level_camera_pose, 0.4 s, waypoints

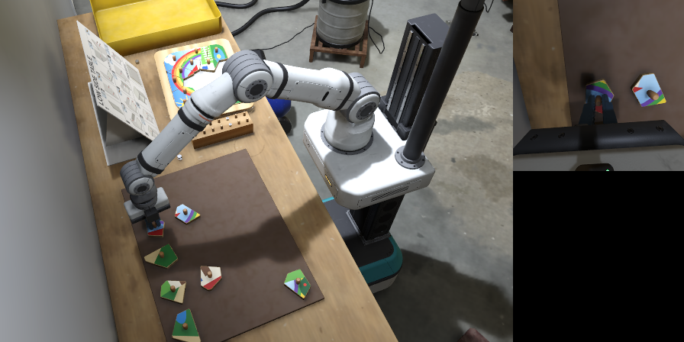R -306 1174 689, 0 100 0, 88 0 47, 11. Base. Camera 2078, -1 80 60, 100 1 0
R424794422500600500588500547011 B500500500

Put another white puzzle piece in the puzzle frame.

R424778426500600500576500565000
